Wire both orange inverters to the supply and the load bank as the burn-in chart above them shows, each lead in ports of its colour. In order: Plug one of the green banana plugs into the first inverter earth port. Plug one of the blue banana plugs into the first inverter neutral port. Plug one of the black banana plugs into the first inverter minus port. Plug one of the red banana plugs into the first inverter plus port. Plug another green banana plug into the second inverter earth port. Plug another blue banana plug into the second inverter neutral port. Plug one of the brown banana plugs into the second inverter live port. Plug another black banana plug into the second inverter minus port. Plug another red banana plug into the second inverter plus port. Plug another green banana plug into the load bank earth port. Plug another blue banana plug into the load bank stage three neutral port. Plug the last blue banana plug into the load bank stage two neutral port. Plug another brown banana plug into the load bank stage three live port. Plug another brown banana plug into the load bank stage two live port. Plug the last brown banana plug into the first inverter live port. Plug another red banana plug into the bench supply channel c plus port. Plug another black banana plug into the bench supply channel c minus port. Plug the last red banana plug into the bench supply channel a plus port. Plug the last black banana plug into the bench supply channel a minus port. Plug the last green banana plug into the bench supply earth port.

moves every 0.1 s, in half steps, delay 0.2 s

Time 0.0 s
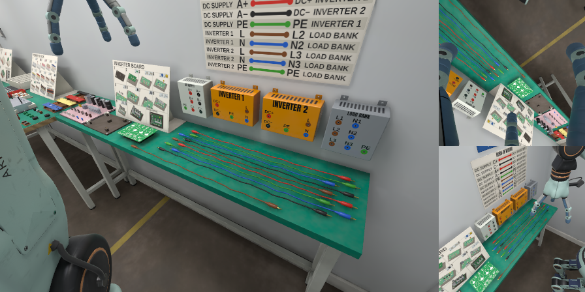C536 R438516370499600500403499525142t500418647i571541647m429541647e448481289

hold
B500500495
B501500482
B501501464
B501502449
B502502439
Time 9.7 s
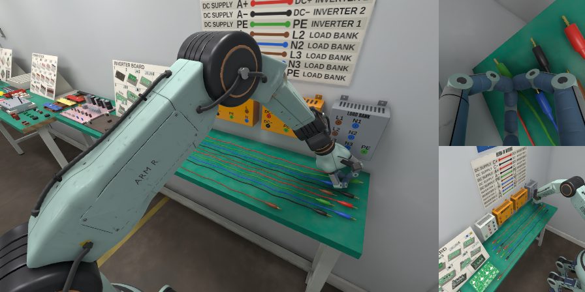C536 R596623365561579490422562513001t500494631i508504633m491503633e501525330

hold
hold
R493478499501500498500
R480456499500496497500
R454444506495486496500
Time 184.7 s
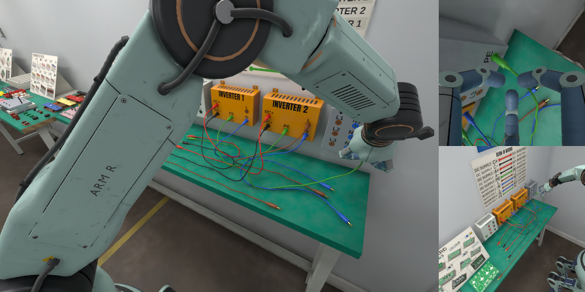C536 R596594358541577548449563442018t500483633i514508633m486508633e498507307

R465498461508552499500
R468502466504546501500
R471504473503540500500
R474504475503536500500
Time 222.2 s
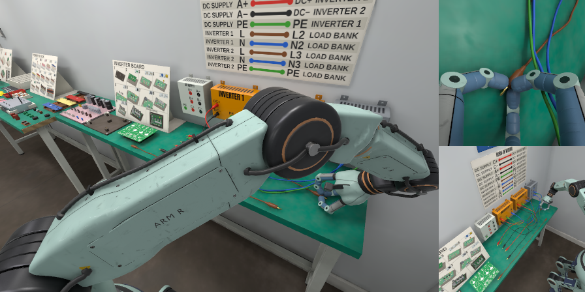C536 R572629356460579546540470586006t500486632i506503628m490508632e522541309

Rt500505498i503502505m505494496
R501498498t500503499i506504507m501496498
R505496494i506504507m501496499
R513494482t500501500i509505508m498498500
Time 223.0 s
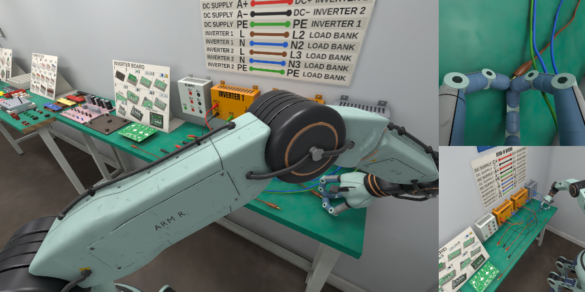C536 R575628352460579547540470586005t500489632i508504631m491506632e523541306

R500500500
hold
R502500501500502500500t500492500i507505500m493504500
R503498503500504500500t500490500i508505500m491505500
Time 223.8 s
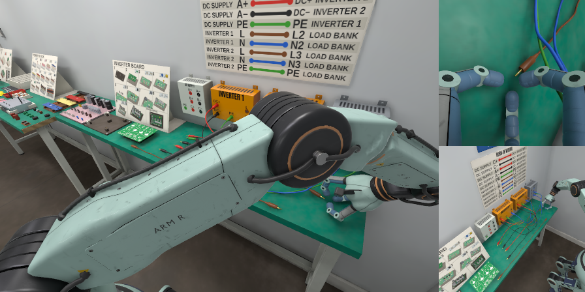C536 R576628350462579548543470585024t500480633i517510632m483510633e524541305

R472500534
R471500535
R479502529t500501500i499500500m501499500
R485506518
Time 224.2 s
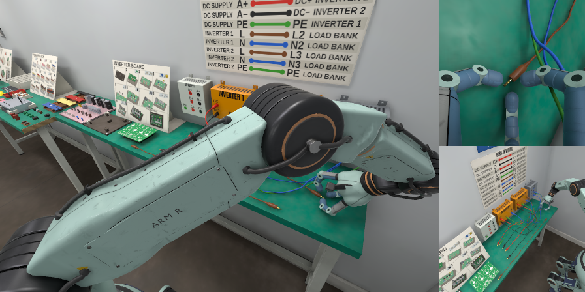C536 R572628355462579548543470585026t500479633i518510632m482511633e522539307

R491508511m501499499
R495508506t500503498i497498498m504498497
R499508502t500501500i500499500m501499500
Rt500502499i497498499m503498499
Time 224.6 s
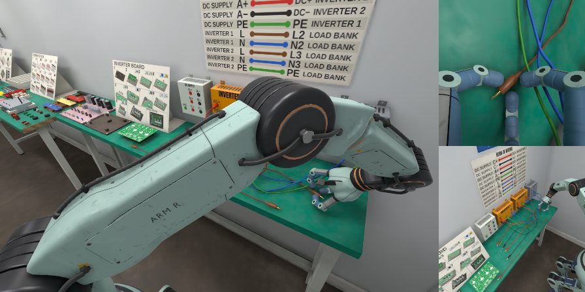C536 R569629359462579548543470585024t500480632i517510632m483510632e520537310

Rt500504499i495497498m505497498
Rt500508496i489494493m510493493
Rt500512493i485491489m515491489
Rt500511494i487493491m514491490
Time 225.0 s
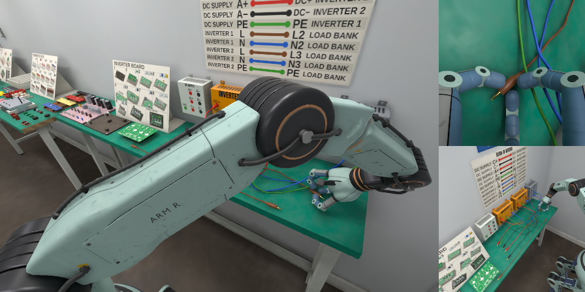C536 R569629359462579548543470585015t500483631i513508630m487508630e520537310

Rt500512494i492495496
Rt500512493m509489493
Rt500511494i495499500
R501500498t500512493i494499499m508490494
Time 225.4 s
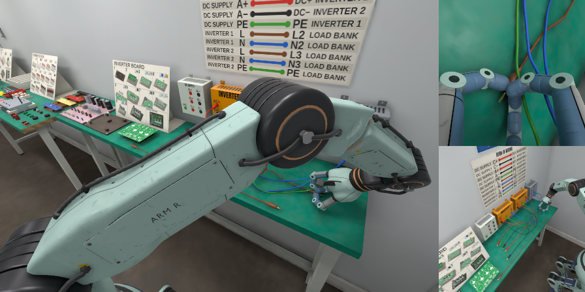C536 R569629359462579548543470585000t500487630i503500623m496507626e520538310

R505498494m509490494
R513498482t500500501i506505509m494498505
R517496467t500505498i501502505m500495501
R518496453t500501500i505505507m495497503
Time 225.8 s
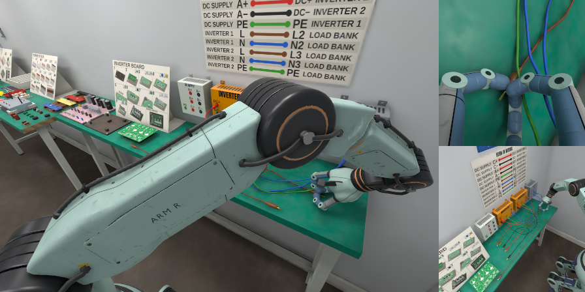C536 R570629358462579548543470585000t500488632i502500625m496508628e521538310

R515500442t500502500i505504504m498498502
R508500437
R503498456
hold
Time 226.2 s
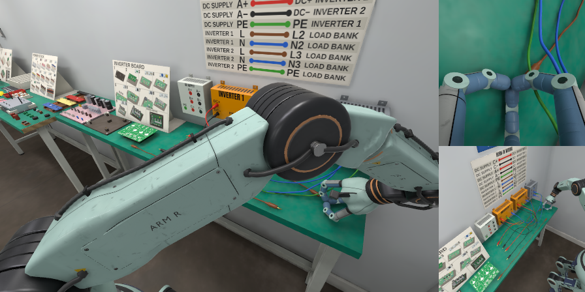C536 R573629349462579548543470585003t500489632i507504631m491505632e522538305

R500500497500500500500
hold
R500500500
R505500504500498500500t500490500i509505500m491505500
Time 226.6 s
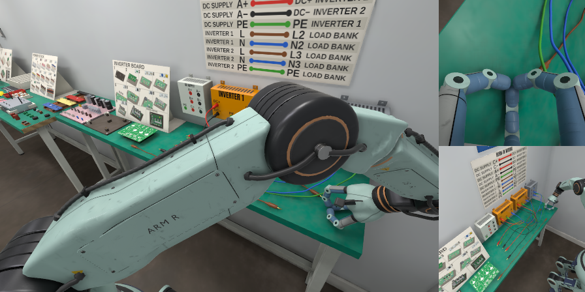C536 R573628343462579548543469585005t500489633i509505632m491506633e523537302

R514498514500492500500
R522498521500490500500t500491500
R525498520
R515498523
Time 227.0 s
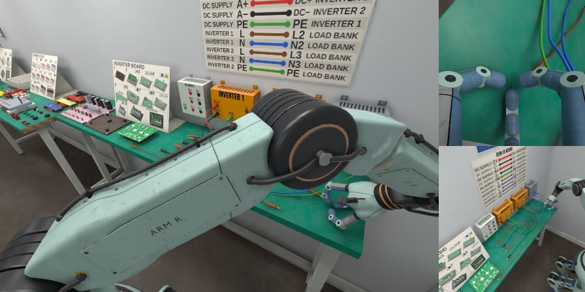C536 R575628345460579547540469586021t500481633i516509632m485509633e524539303

R494498526
R479498529
R472500531
R473502529
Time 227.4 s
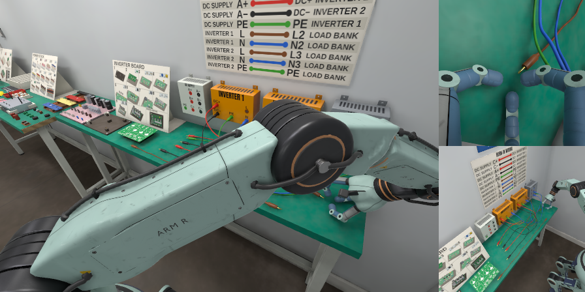C536 R576628350459579546539469587026t500479633i518510633m482511633e525544305

R477502528
R482504522t500502500i499500500m501499500
R486506514
R492508509t500502499i498499499m502499498
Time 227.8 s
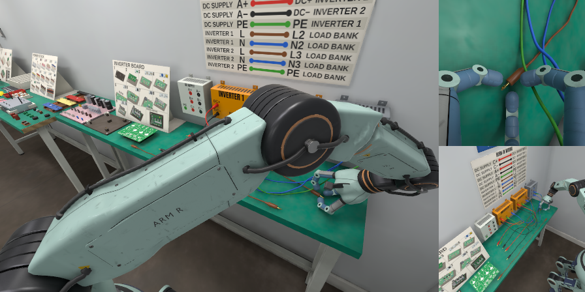C536 R571628356459579546539469587026t500479633i518510632m482511633e522540309

R497510503t500504498i495497497m506496496
R500510500t500507496i491495494m509494494
R500510500t500508496i489494493m511493493
R500508503t500508496i490494494m510494494
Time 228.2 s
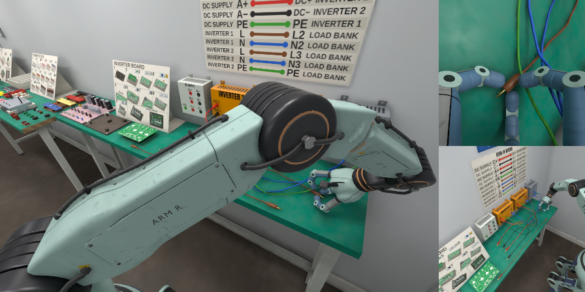C536 R569629358459579546539470587018t500482631i515509631m486508631e521539310

Rt500506498i493496497
Rt500505499i494497498m506498498
Rt500503500m505498499
Rt500501502i498499501m503499501
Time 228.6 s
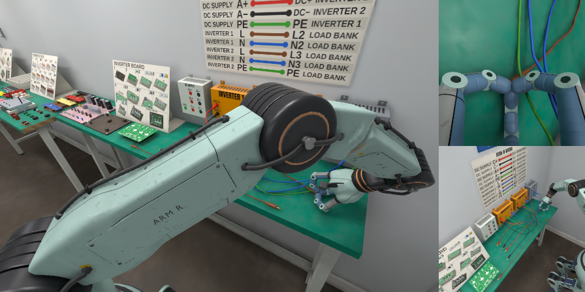C536 R570630358460579546539469587000t500490627i507503627m493503626e521540310

Rt500499503i501501502m500501503
Ri501501502
hold
Ri500500501
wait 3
R500502500
R501496498
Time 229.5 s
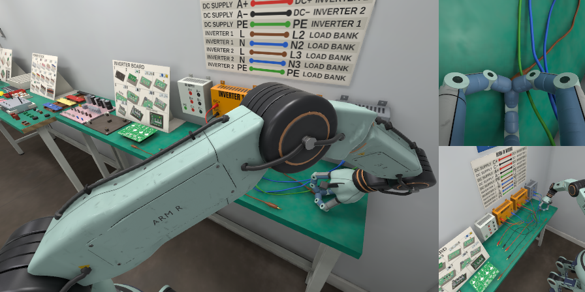C536 R570629358460579546539469587000t500491629i507504629m494503628e521539310

R505494494t500501501i499500500m501500501
R509492489t500502500i497499499m502499500
R508496491t500503499i496498498m503498499
R504498498t500503502i498499503m501499503
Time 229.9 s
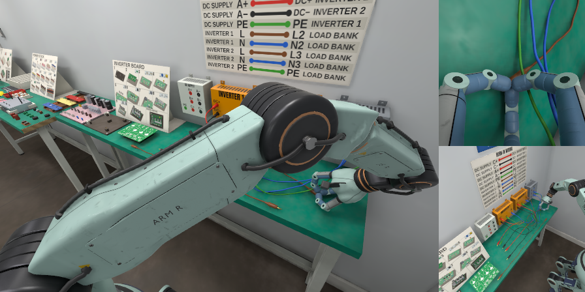C536 R570629357459579546539469587002t500490631i508504630m493504630e521539309

Rm502499503
Rt500504501i497499502
Rt500506499i495498499m504498500
Rt500507499i494497499m505497499
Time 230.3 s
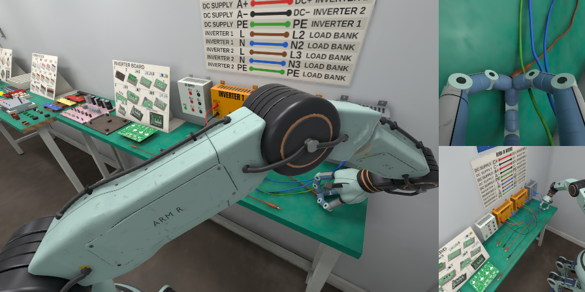C536 R571628356460579546539469587000t500492633i507504633m493504633e522540309

R501496496t500507498i494496498m506496498
R501492490i493496498m506496498
R501490477t500508494i491495493m509495493
R503486459t500512490i486492487m514492488
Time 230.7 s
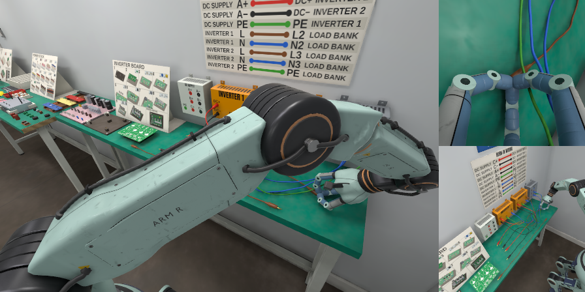C536 R571627355459579546539469587000t500494636i507504636m494504636e522539309

R505482444t500515488i482489483m517489484
R504480436t500515488
R505476441m516490485
R503476456i483490485
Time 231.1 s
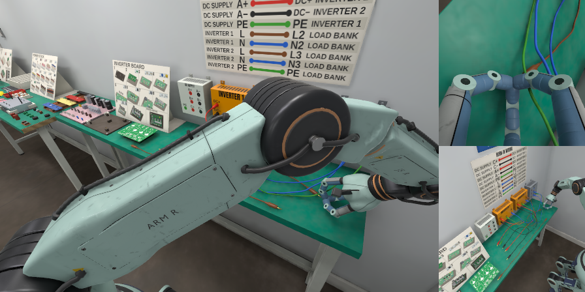C536 R572624346460579547539469587000t500495635i506504635m495504635e522536305

R500484474
Rt500501498i498498498m502498498
Rm501499498
Rt500501497i499498497
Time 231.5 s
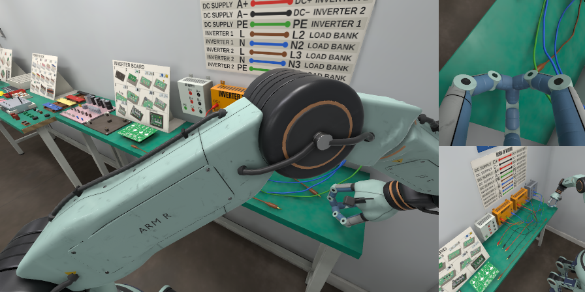C536 R572620338460579546539469587000t500495635i506504635m495504634e521532300

R500500500i497498496m503499497
Rt500504497i496497496m504498497
R500496500t500504497i495496496m505498497
R498476499500500497500t500504497m505498497
R495456496501498493500
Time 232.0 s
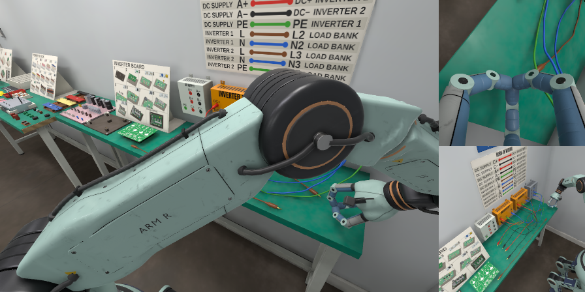C536 R572620338460579546539469587000t500493634i507504634m494504634e521532300

R490446499497486479500
R486446504491472464500m504498497
R484458510488462459500
R484474513486456460500
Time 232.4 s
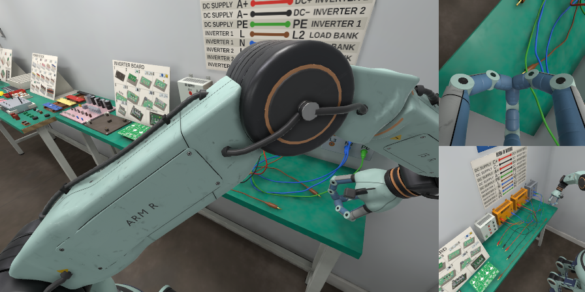C536 R571611337466584542529467590000t500493634i507504634m494504634e516524300

R486486517485454462500
R485490518487452463500
R483492520487452466500t500503497
R485494521488450467500
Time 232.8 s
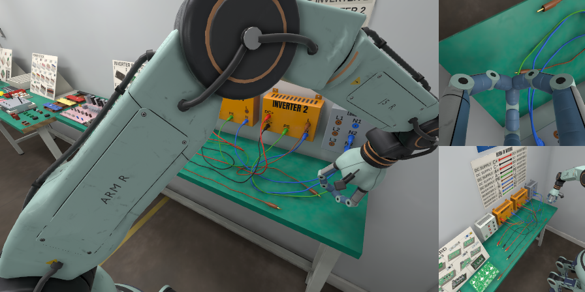C536 R568606340483595525488473596000t500493634i507504634m494504633e504511305

R485494521487448469500
R483494520487448471500
R482496522487448471500
R484496523489448473500m504499497
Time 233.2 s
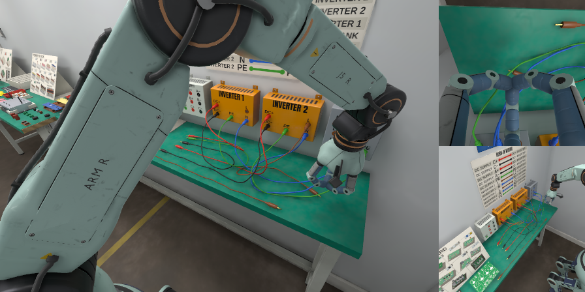C536 R565605344500599512448490585000t500492634i507503634m494504633e494504309

R485496521489446473500
R485496521488446474500
R485496521488446474500
R485498521488446474500
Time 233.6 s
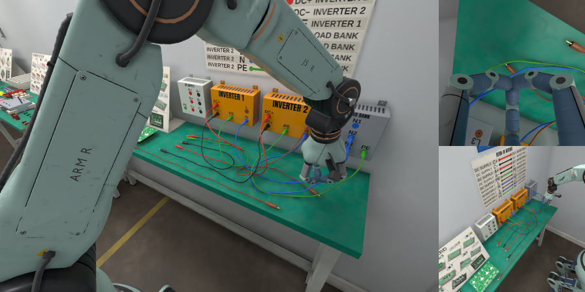C536 R562604348517598506419510557000t500492634i507503634m494504633e486499311

R486498520488446477500
R487500518488448477500
R487502518488446477500i496497496
R490506518488446480500
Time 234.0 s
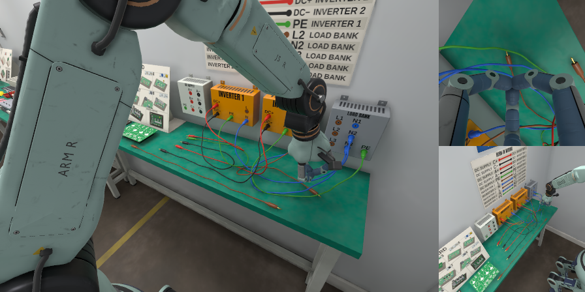C536 R560604352531595507407528524000t500492634i507503634m494504633e479496312

R494510516488450480500m503499497
R496516515490458484500
R500522513494476492500
R502526510497492500500
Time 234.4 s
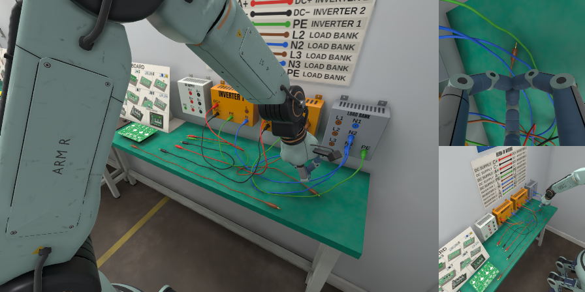C536 R558605357543589513413545479000t500493633i507503633m494504633e476494312

R503518505
hold
hold
hold
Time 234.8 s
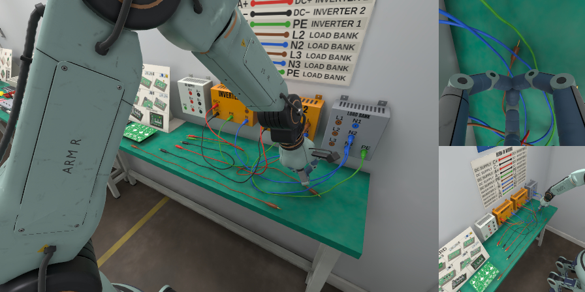C536 R559610358543589514415545472000t500493633i507503633m494504632e478496314

R500510500500502497500
R500520500501502496500
R500528497502502494500
R501534496502502494500
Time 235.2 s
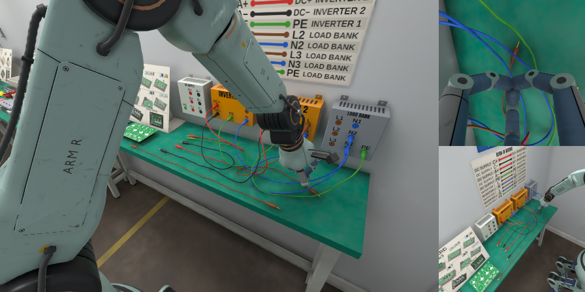C536 R559611358544589514416547472000t500493633i507503633m494504632e478496314

R500540500502504494500
R502542501502504491500
R502540501502506491500
R502536504504508493500
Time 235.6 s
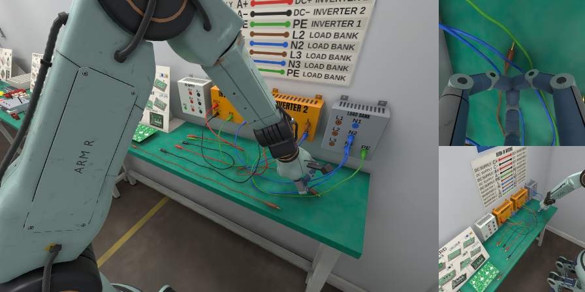C536 R559619358549586514418551475000t500493633i507503633m494504632e481499317

R502530504502512491500
R503520505502518491500t500508496i492495495m508496496
R508512509502526491500t500512493i487492490m512493491
R508510512501532493500t500514491i483490487m516490488
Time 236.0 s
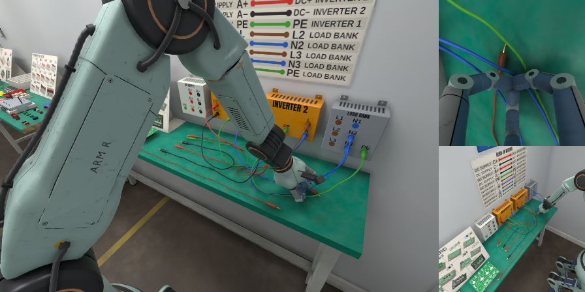C536 R560625358555583512419556480000t500493633i507503633m494504632e485503321

R510506513499536494500t500512491i485491488m513491489
R511502515499540494500t500506495i491495493m507494494
R513500513499542494500t500492499i505503498m493502499
R511500512500540497500t500489499i508505499m491504500
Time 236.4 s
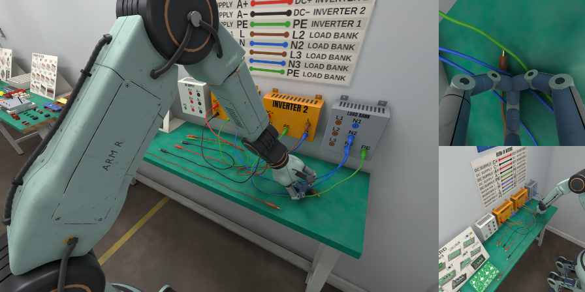C536 R562628361560580498420560503000t500495634i506503633m495504633e485508327

R511500512500540500500m492504500
R514500509500542500500t500495500i505503501
R513502506498538499500
R510502503498532499500
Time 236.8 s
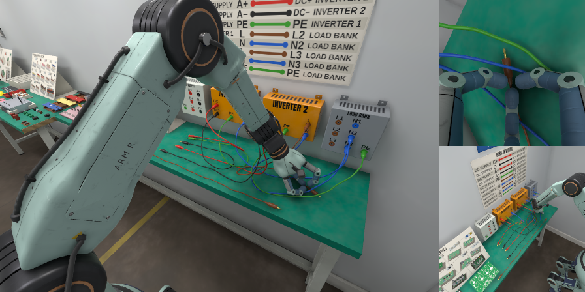C536 R564627362558579481425561524012t500485633i512507632m488507632e487514333

R507500501500520500500
R504498498500508500500
hold
hold
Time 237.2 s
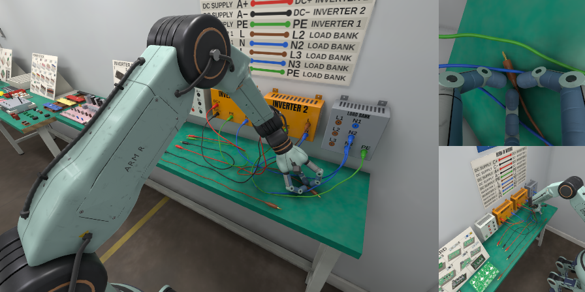C536 R566628363552579468433561541016t500484632i514508633m487508633e489520337

hold
R503502500500508500500
R506504499500514500500
R507506501500516500500
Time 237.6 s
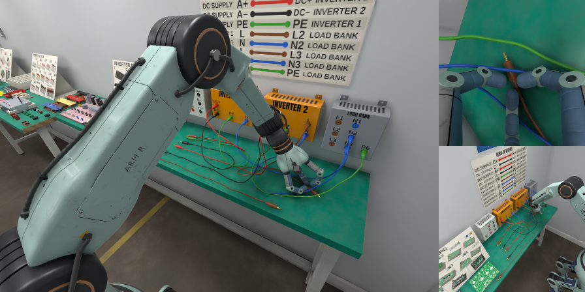C536 R566628363552579467433562542016t500484632i514508633m487508633e490520337

R506504499500516500500
R503510500500510500500
R500516500
R500512500
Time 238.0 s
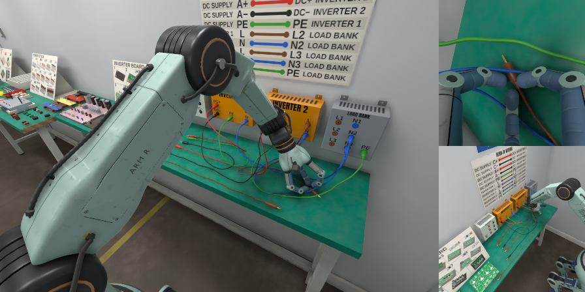C536 R567629362548579462438561549016t500484632i514508633m486508633e491523338

Rt500505500i496500500m504498500
Ri496500501
Rt500505500
Rt500505500i495500500m505499500
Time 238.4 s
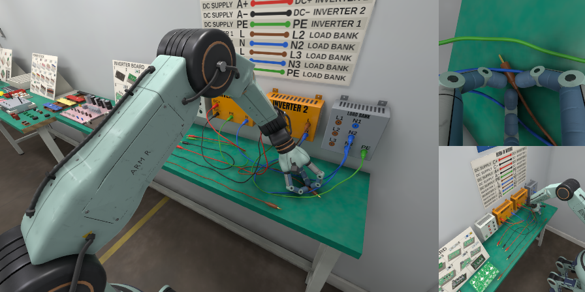C536 R567630363547579461438561550013t500486633i514505632m487506632e492524339

Rt500504500i495500500m505499500
Rt500500499i498501499m501500499
Rt500504497i493499496m505497496
Rm505497496
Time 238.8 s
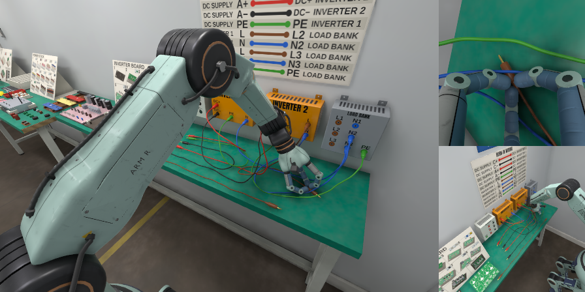C536 R567629362547579461438561550007t500490633i512505633m491505634e492524339

hold
Ri494499498m505498497
hold
Rt500502500i493499497m506498496
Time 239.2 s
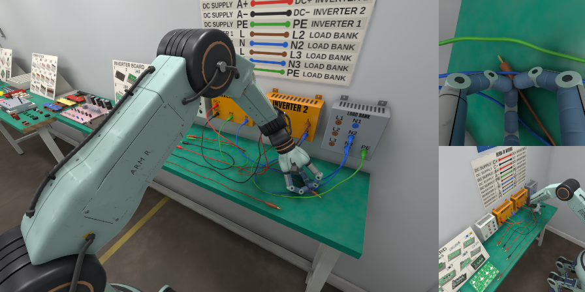C536 R567630362547579461438561550004t500492630i512504632m491503632e492524339

Rt500502499i492498496m507498496
Rt500503499i491498496m507498495
Rt500503498i490497495m508497494
Rm509497494
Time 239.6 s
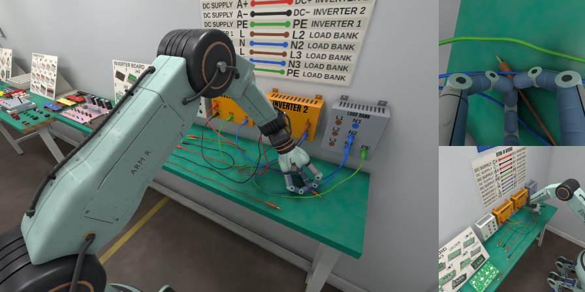C536 R567630362547579461438561550003t500493630i512504632m491503632e492525339

Rt500504497i489497493m510496493
Ri488496493
Rt500505497m511495492
R506498499i487496492m512495491
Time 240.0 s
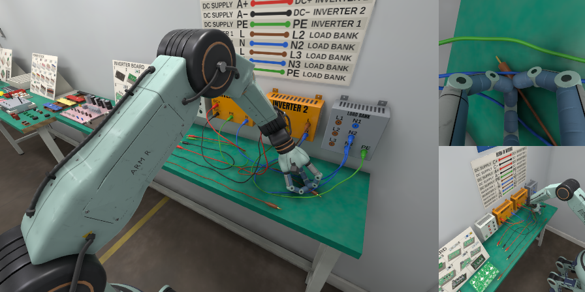C536 R567630362547579461438561550003t500493630i512503632m491503632e492525339

R503490500t500506496i486495491
R496486502500496497500t500507496m513494490
R485484506498492499500
R472482508500488500500i486495491
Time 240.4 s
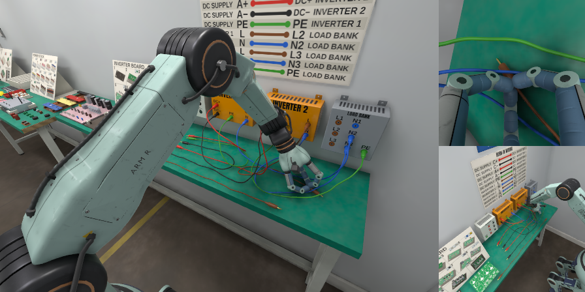C536 R567628362548579461438561549002t500494630i511503632m491503632e492524339

R461482509500484500500i486495490
R457480511500482500500m514493489
R460478511500482500500
R468476510500484500500
